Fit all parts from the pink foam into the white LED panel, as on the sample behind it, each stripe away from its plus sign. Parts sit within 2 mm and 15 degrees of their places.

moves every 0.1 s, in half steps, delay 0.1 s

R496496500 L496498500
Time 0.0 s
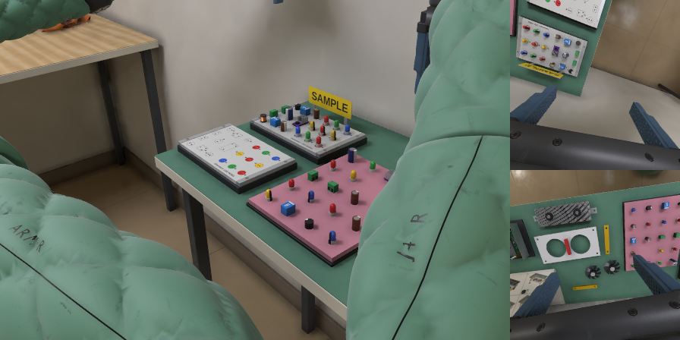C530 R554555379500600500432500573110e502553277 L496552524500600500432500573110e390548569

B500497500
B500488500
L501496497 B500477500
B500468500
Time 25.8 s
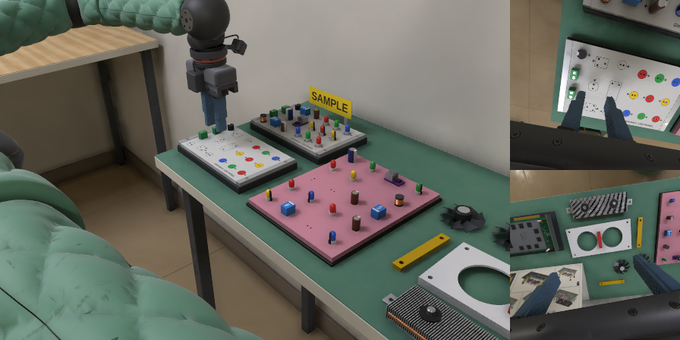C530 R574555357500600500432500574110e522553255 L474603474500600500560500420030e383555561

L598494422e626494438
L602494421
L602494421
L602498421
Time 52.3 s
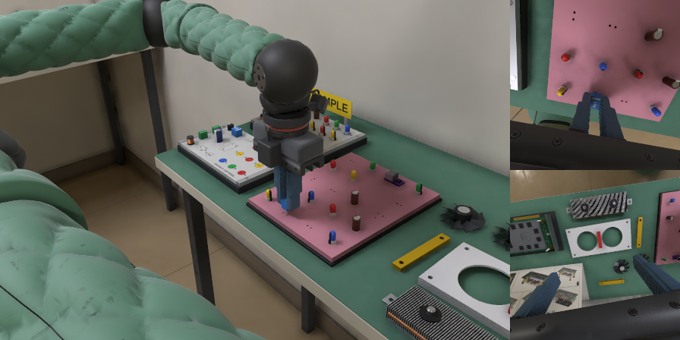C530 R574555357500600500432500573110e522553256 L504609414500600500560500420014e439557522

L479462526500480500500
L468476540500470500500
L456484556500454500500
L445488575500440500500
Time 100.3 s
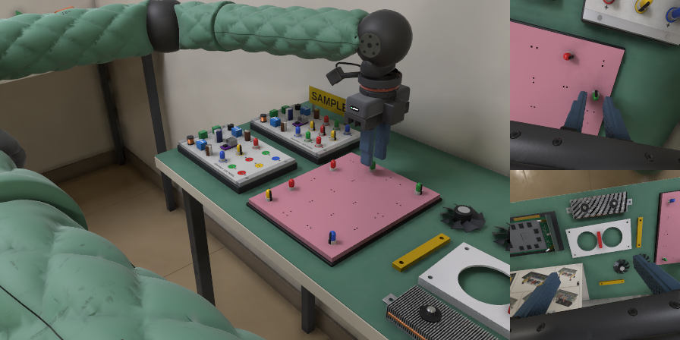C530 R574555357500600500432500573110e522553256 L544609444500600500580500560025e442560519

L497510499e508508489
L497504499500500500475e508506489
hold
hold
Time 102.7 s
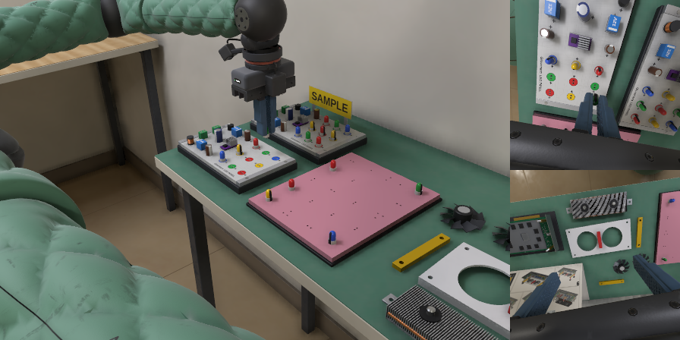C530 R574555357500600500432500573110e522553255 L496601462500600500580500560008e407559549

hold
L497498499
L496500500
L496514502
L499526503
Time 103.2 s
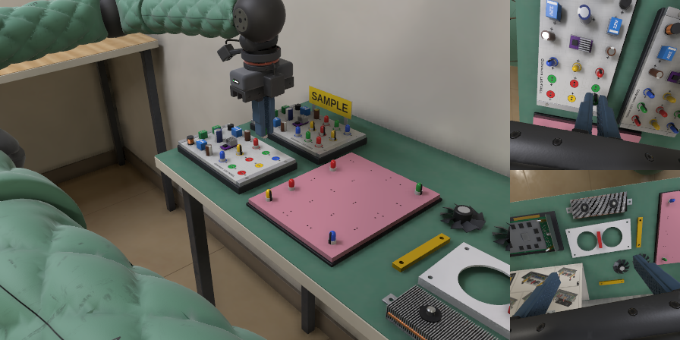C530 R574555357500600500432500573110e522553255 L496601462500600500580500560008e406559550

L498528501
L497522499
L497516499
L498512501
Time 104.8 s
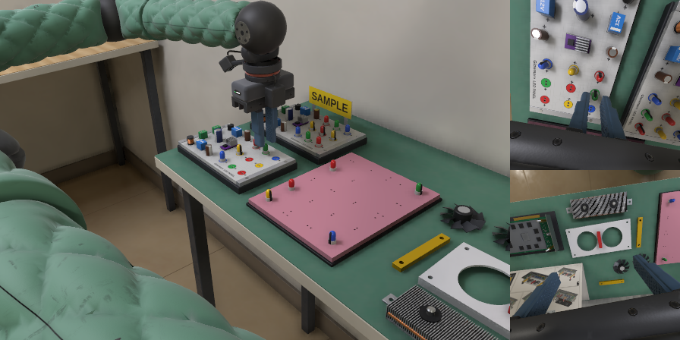C530 R574555357500600500432500573110e522553255 L496605462500600500580500560017e406561550

L528484484
L545488474
L569492463
L585496455
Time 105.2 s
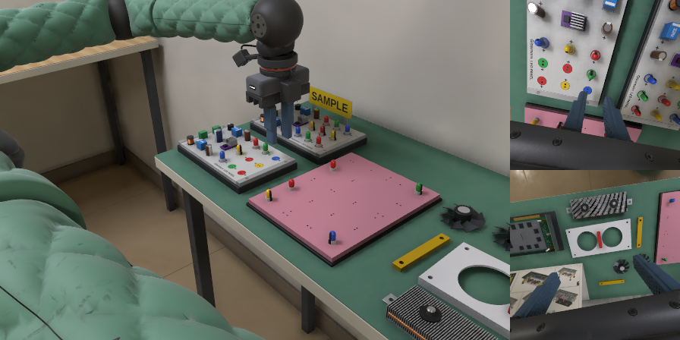C530 R574555357500600500432500573110e522553255 L505603458499600500580501560025e412559546

L588504452
L579510456e569506440
L556510469e551504454
L533508482e532508469
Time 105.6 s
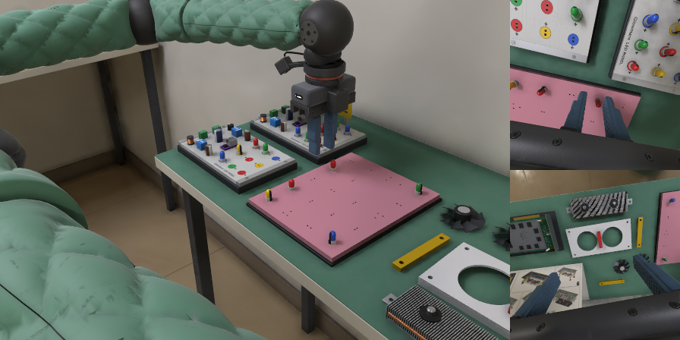C530 R575555357500600500432500573110e522553256 L523605448499600500580501560025e428559534

L514504493e516510483
Le507506492
hold
L497498499
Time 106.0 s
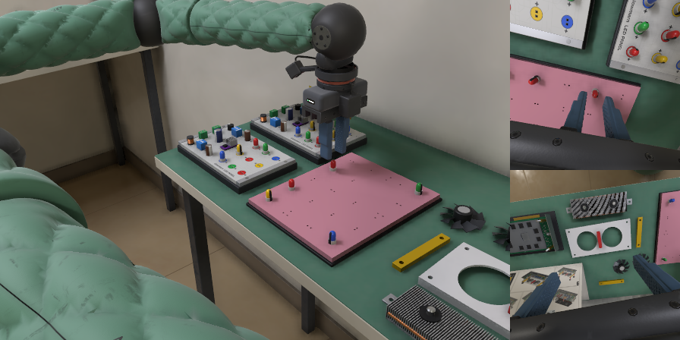C530 R574555357500600500432500573110e522553256 L527606447500600500580501560025e432560530

L497500499
L497510499
L500520500
L500520500
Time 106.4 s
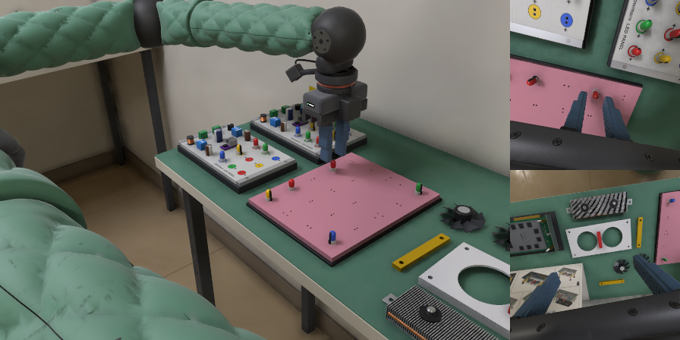C530 R574555357500600500432500573110e522553255 L527608447500600500580500560025e432560530

L498516501
L496510500
L496506500501500497475
hold
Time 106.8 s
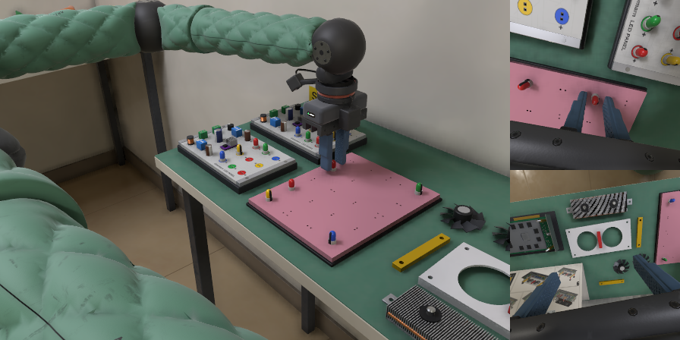C530 R574555357500600500432500573110e522553255 L527612447500600500580500560025e432563530

L498498501500500500500
hold
hold
L497496499
L497494499
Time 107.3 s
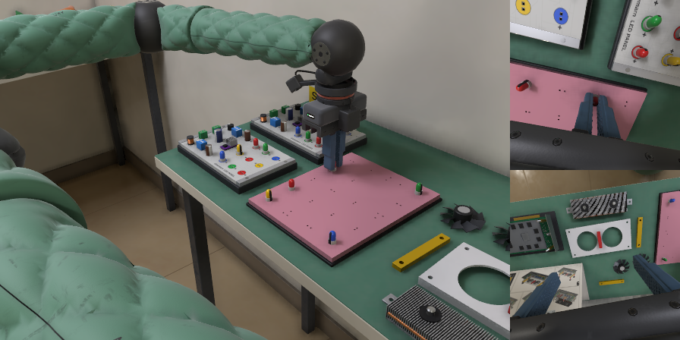C530 R574555357500600500432500573110e522553255 L527612447500600500580500560008e432563530

L497480499
L497464499
L494454501500506500500
L487452504500512500500
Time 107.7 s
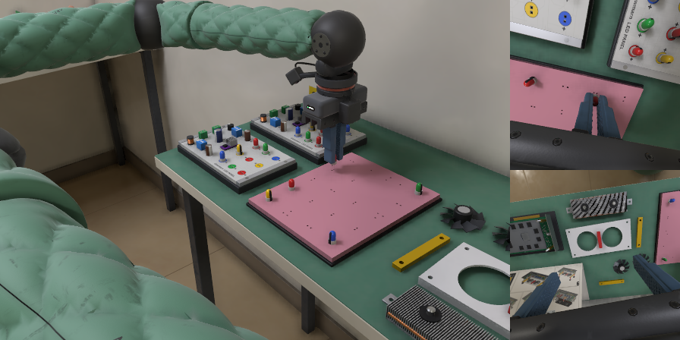C530 R574555357500600500432500573110e522553255 L527607447500600500580500559008e432561530

L477464507500524500500e493484508
L464474508500538500500e488486512
L448484512500556500500e475496523
L436490515498572501500e467502529
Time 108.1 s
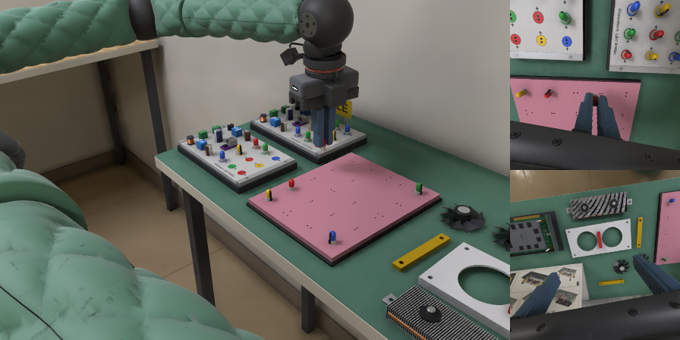C530 R574555357500600500432500573110e522553256 L521600448500600500592500539008e429557533

L426492517498582501500
L421496520500590500500
L419498521500592500500
L420502518501590502500
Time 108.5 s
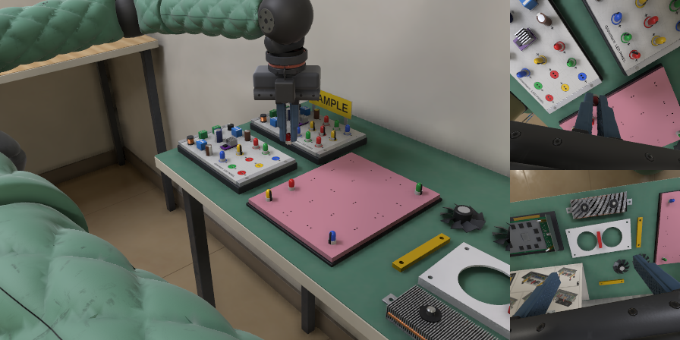C530 R574555357500600500432500573110e522554256 L505599452501600500597499475008e419557542

L426504517501582502500e455508530
L441504515500568500500e464506522
Re506508508 L456502510500550500500e476506514
L469502506501532502500
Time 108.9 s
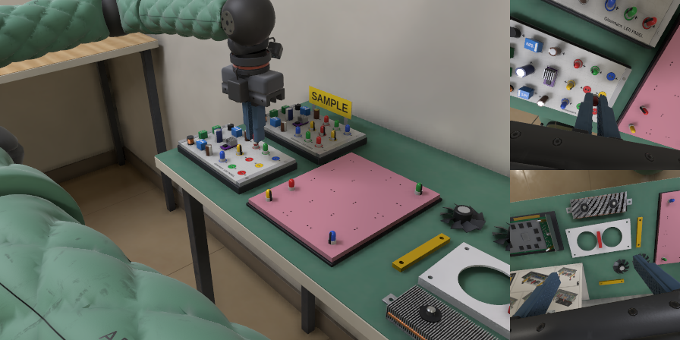C530 R574555357500600500432500573110e522552255 L491601456500600500568500427008e408558549

L486498502501516502500
hold
hold
hold
L497514504
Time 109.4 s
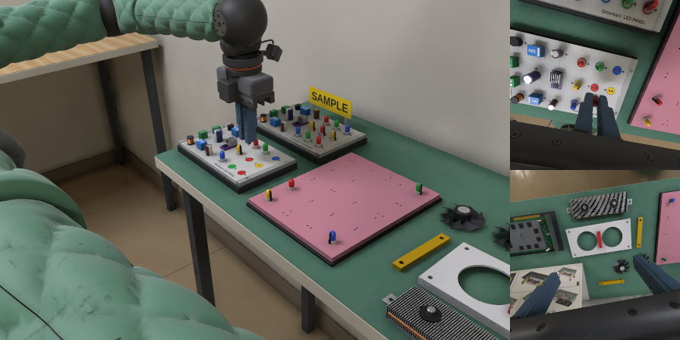C530 R574555357500600500432500573110e522553256 L488601456500600500560500420008e405558550

L500528504
L499530503
L497522499499500498500
L497516499
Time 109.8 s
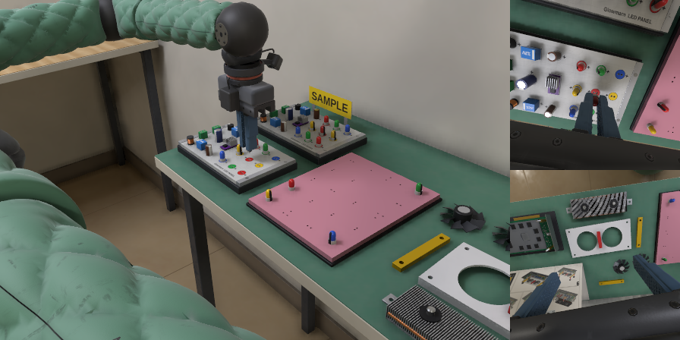C530 R574555357500600500432500573110e522553256 L488606457499600500560500420008e405561550

L497512499
L498510501
L498510501
hold
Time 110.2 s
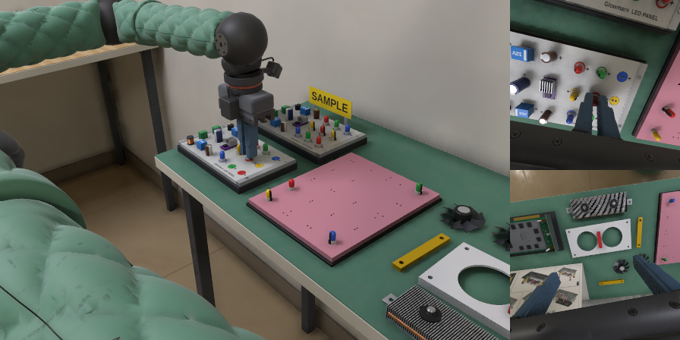C530 R574555357500600500432500573110e522553255 L488610457500600500560500420008e404564551

hold
L497502499500500500515
L497500499500500500509
L497498499
L498494501
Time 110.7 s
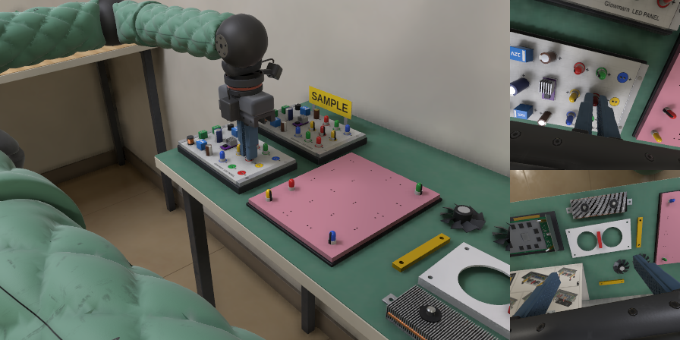C530 R574555357500600500432500573110e522553256 L488610457500600500560500420012e404564550

L498478501
L497464499
L503468496
L512478492500500500508
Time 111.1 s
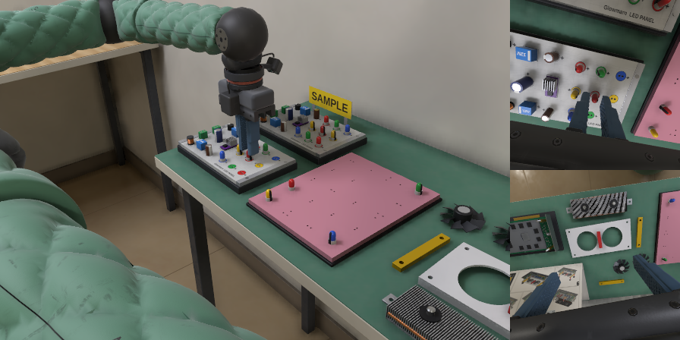C530 R574555357500600500432500573110e522553255 L488606457500600500560500420017e405562550

L531486485
L549488477
L570490466e569494454
L590490457e583492441
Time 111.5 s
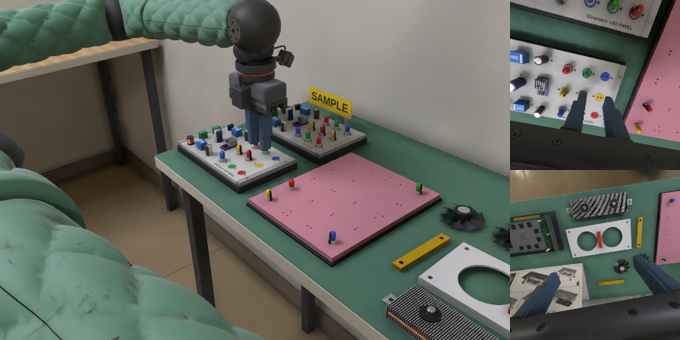C530 R574555357500600500432500573110e522553256 L495603453500600500560500420025e411560547

L603492451e587496432
L610494448e593496420
L616498447e595498411
L618500446e590498406
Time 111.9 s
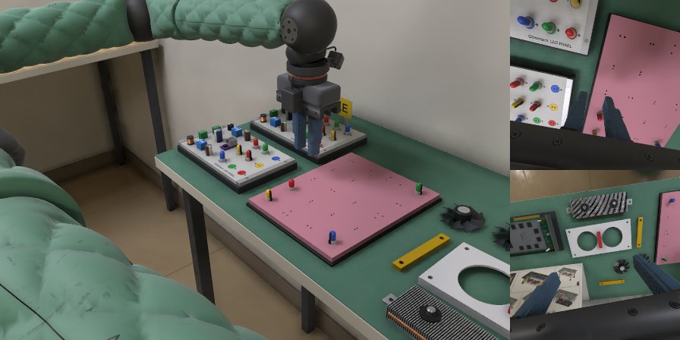C530 R574555357500600500432500573110e522553255 L518602443499600500560500420025e429558532

L617504444e584502402
L612508447e580504398
L599508453e567506404
L587510459e560506407
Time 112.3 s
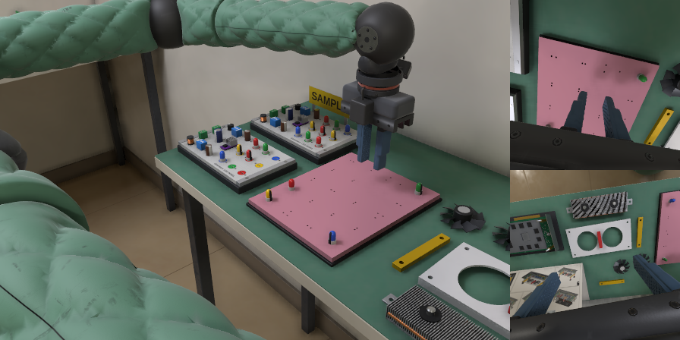C530 R574555357500600500432500573110e522553256 L544604431499600500560501420025e447557513

Re506510508 L562508473
L537502485
L517500494
hold
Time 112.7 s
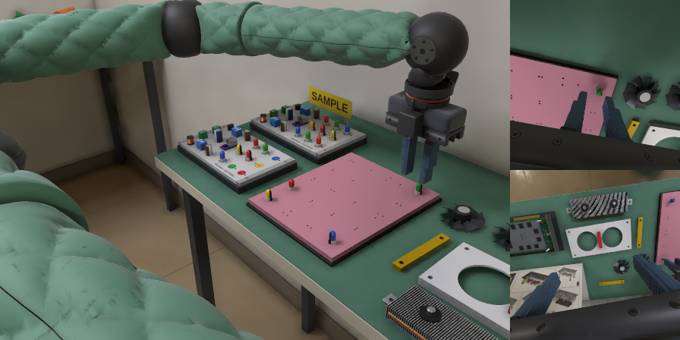C530 R574555357500600500432500573110e523553256 L558606425499600500560500420025e456557499

hold
hold
L497508499
L499518498
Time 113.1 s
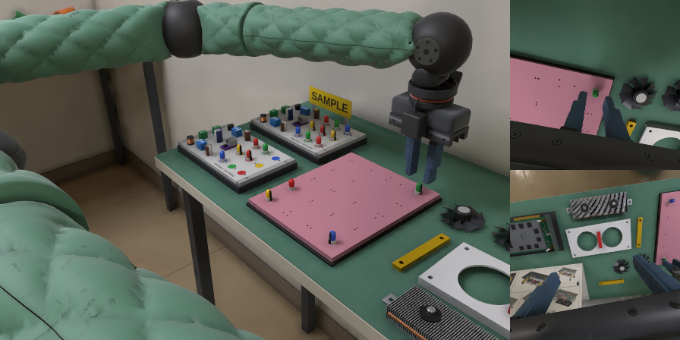C530 R574555357500600500432500573110e522553256 L559606424500600500560500420025e456557498

L500520500
L498516501
L496510502
L496506500499498498475
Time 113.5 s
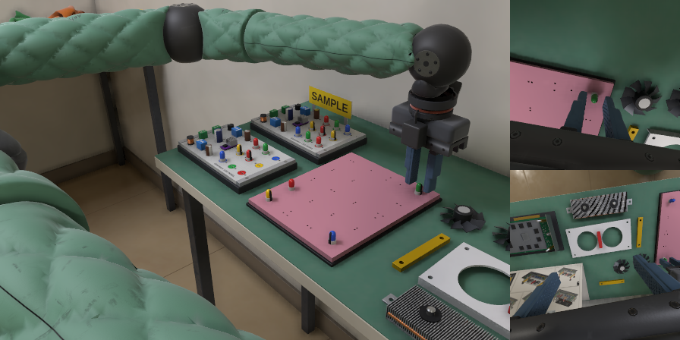C530 R574555357500600500432500573110e522553256 L559610424500600500560500420025e456560498

hold
L498498501500500500500
hold
L497494499
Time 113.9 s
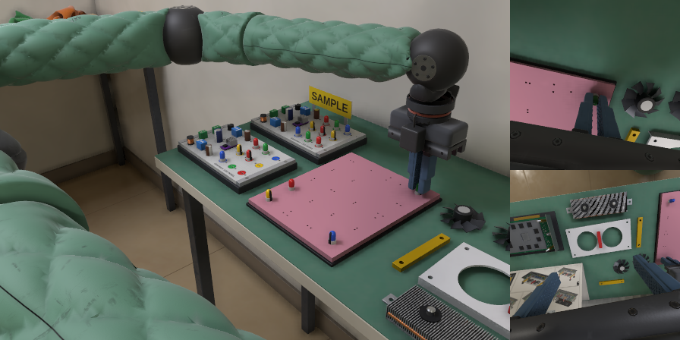C530 R574555357500600500432500573110e522553256 L559612424500600499560499420008e456561498

L497480499
L496464500e509480487
L492454502500496500500
L488452503500488500500
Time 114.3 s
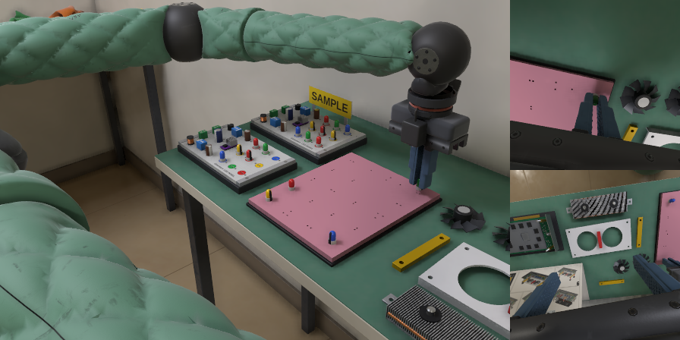C530 R574555357500600500432500573110e522553256 L559608424500600500560500420008e456558499

L477464507500476500500
L466478512500464500500
L452488516500448500500
L438490518500434500500e476508538
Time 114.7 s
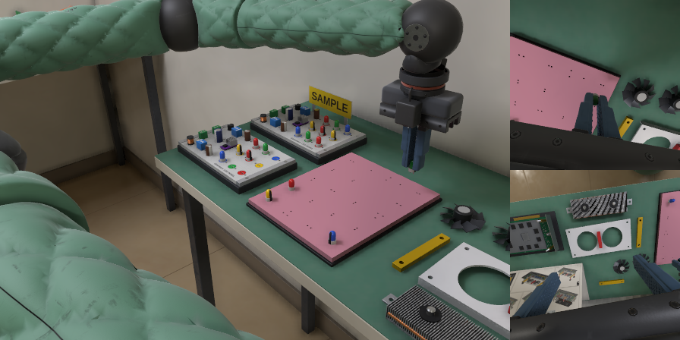C530 R574555357500600500432500573110e523553256 L555601426500600500573500432008e454555503

L429492523500422500500e469510546
L423492525498416501500e469508546
L421494524499414503500e466512545
L423494524499414503500e465516543
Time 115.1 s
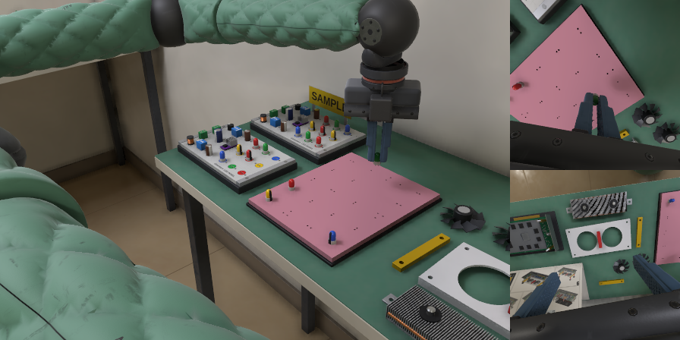C530 R574555357500600500432500573110e522553256 L540600431501600500599499483008e445556515

L421492524500412500500e462514545
L421496524501414502500e461516543
L422496526499414503500e460514541
L422498526498412501500e461510539
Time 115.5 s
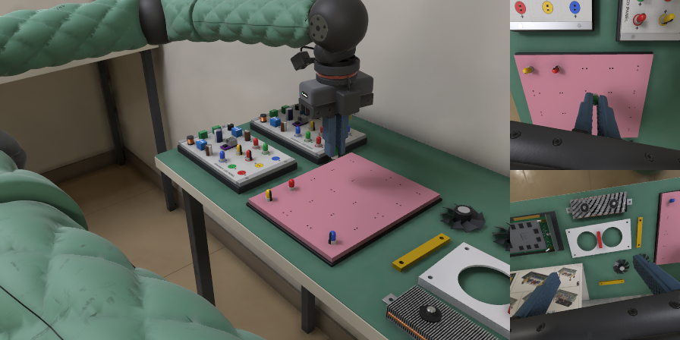C530 R574555357500600500432500573110e522553256 L523599436501600500588499547008e436558526

L421500524500412500500e457512540
L423500524501414502500
L421500524499412503500
L421502524498414501500
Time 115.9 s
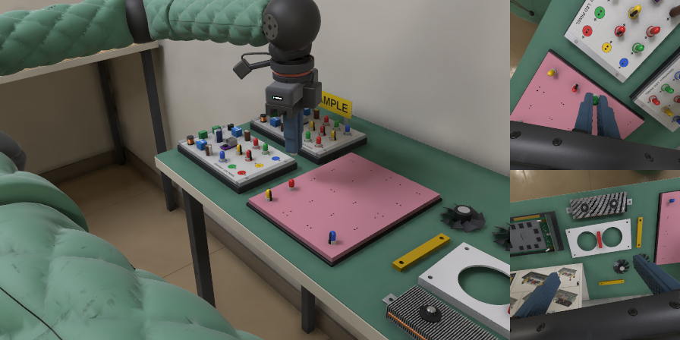C530 R574555357500600500432500573110e522554256 L507599442501600501539499592008e425559537

L421502524500414500500
L423502525500414500500
L431502522499422503500e455506530
L441502519499434503500e459506526
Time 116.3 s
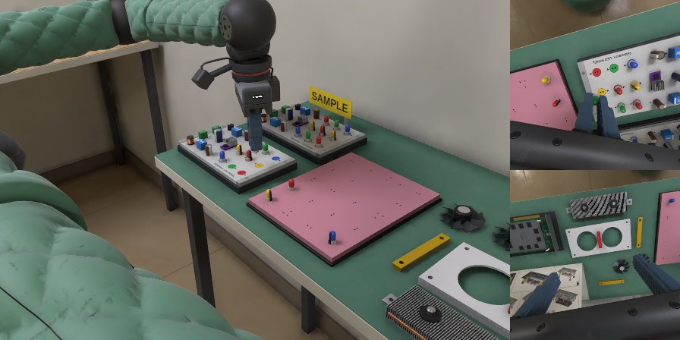C530 R574555357500600500432500573110e522554256 L490600447501600501475500597008e413562545

L460500513500454500500
L473500508500470500500
L486500502500486500500
hold
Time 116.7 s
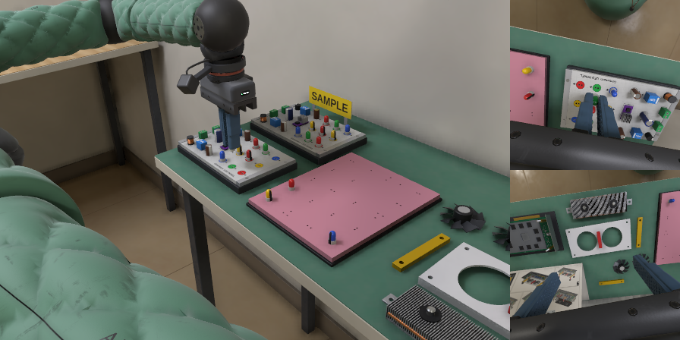C530 R574555357500600500432500573110e522552255 L480601450500600500441500581008e406563550

hold
hold
L497512504
L497526504
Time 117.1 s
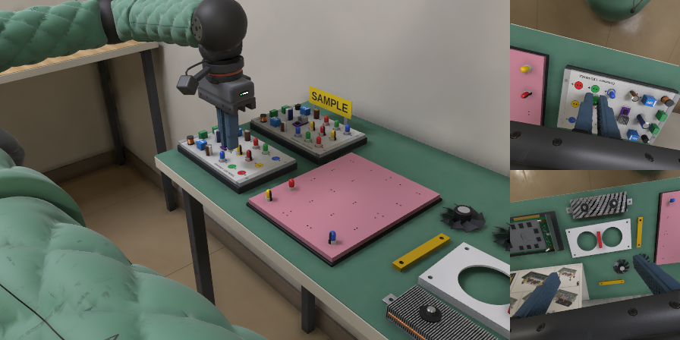C530 R574555357500600500432500573110e522552255 L480601450500600500440500580008e405563550

L498530501
L500522500
L498516501
L497514499
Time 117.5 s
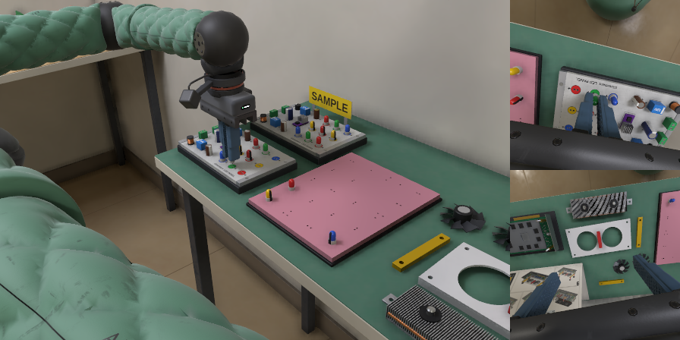C530 R574555357500600500432500573110e522552255 L480607451500600500440500580008e404566550

L497512499
L497510499
hold
hold
L498502501500500500514
